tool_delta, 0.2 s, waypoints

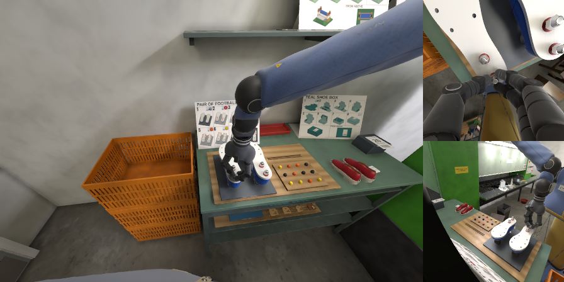R 102 490 375, 0 100 0, 92 0 -40, 4, tips 0 -15 177, 15 12 177, -15 11 178. Base. Camera 639, 0 64 77, 100 0 0

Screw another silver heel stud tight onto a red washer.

R501501501500500548496t500513495i500493497m500492497 B500500500
